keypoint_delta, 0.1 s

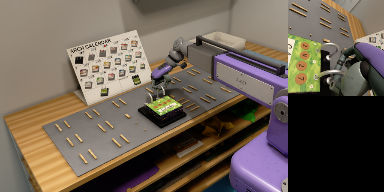R 33 687 1203, 1 100 0, -99 1 -13, 0, tips 17 42 103, 22 51 101, 7 32 70, -7 29 64, -17 31 57. Base. Camera 785, -3 51 86, 100 6 0

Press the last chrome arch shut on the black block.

R499500500t501507496i499495496m500500500r500500499l501500501 B500500500
